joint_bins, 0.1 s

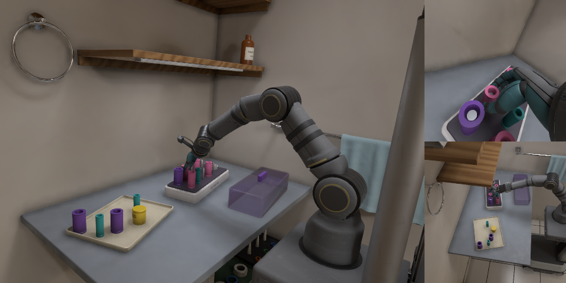R joints -1 36 -8 88 -44 20 105, 651 -91 99, 42 22 -88, 46 -89 0, 35, tips 13 15 105, 18 63 105, 4 61 105. Torso joints 533. Base. Camera -78 692 466, 60 -77 -23, -78 -62 6

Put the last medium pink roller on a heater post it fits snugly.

129 125 130 128 130 131 125 117 128 128 128 128 128 128 128 129 128 128 128 128 128
